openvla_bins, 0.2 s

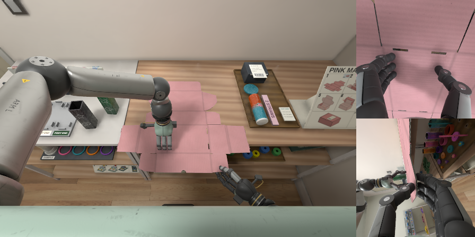R 191 223 692, -61 -49 62, 15 70 70, 0, tips 0 -9 144, 23 8 146, 0 8 147, -23 8 147. L -59 91 764, 0 57 82, 0 -82 57, 85, tips 0 52 145, 23 -51 146, 0 -51 146, -23 -51 147. Base. Head 0 56. Camera 1563, 0 -56 -83

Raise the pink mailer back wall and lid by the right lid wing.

128 128 128 128 128 128 5 128 126 128 128 130 128 128 130 128 128 130 128 128 128 128 128 128 128 172 128 128 128 128 128 128 128 128 128 128 128 128 128 128 128 128 128
